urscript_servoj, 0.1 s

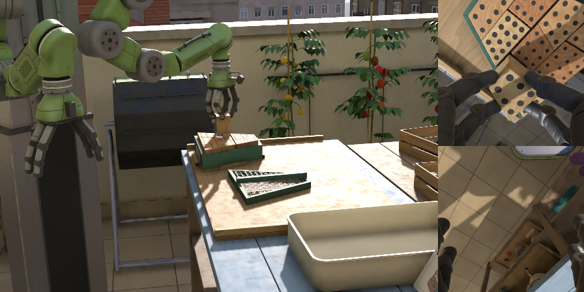R joints 6 -46 96 68 107 163 11, 396 -230 229, 0 0 -100, 0 100 0, 126, tips 18 -74 147, 18 74 147, -18 74 147, -18 -74 147. L joints 89 -41 87 60 51 -135 56, 88 538 150, 1 0 -100, 8 -100 0, 26, tips 19 21 145, 18 -21 145, -18 -17 145, -18 23 146. Torso joints 782. Base. Camera 1564 -885 613, -70 66 -27, 69 72 -3
servoj([0.1051, -0.8053, 1.6800, 1.1792, 1.8673, 2.8380, 0.1916]) # right
rq_move(0) # right
set_thumb([0.018, -0.074, 0.147]) # right
set_index([0.018, 0.074, 0.147]) # right
set_middle([-0.018, 0.074, 0.147]) # right
set_ring([-0.018, -0.074, 0.147]) # right
servoj([1.5549, -0.7078, 1.5228, 1.0392, 0.8900, -2.3614, 0.9833]) # left
rq_move(202) # left
set_thumb([0.019, 0.021, 0.145]) # left
set_index([0.018, -0.021, 0.145]) # left
set_middle([-0.018, -0.017, 0.145]) # left
set_ring([-0.018, 0.023, 0.146]) # left
set_torso([0.782])
set_base([0.000, 0.000, 0.0000])

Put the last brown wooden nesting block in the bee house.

servoj([0.1047, -0.8059, 1.6793, 1.1805, 1.8675, 2.8378, 0.1921]) # right
servoj([1.5554, -0.7059, 1.5187, 1.0399, 0.8878, -2.3579, 0.9796]) # left
rq_move(232) # left
set_thumb([0.018, 0.008, 0.140]) # left
set_index([0.018, 0.000, 0.137]) # left
set_middle([-0.018, 0.005, 0.136]) # left
set_ring([-0.018, 0.000, 0.137]) # left
set_base([0.000, 0.000, 0.0002])
